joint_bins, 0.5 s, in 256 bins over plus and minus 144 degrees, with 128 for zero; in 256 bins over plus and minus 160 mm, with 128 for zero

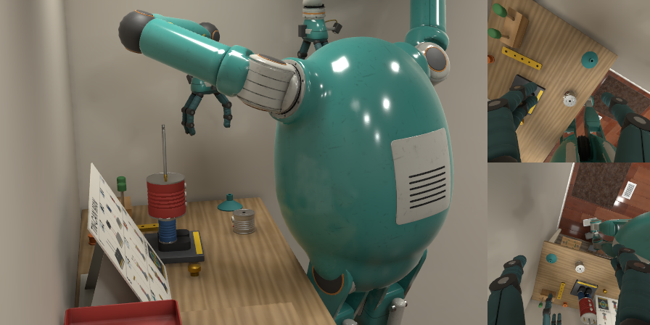R joints -25 145 59 118 -45 77 67, 308 -182 380, 0 -1 -100, -99 17 0, 126, tips 0 -75 146, 12 74 147, -12 74 147. L joints 107 51 -88 103 -74 79 -22, 431 85 259, 1 -1 -100, -6 -100 1, 98, tips 0 59 146, 12 -55 147, -12 -56 147. Torso joints 486. Base. Camera -1256 1324 745, 75 -60 -27, -63 -78 -2

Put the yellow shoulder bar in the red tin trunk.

128 128 128 128 128 128 128 255 128 128 128 128 128 128 128 128 128 120 132 125 130 120 123 89 130 128 119 128 128 144 115 128 142 116 128 128 128 128
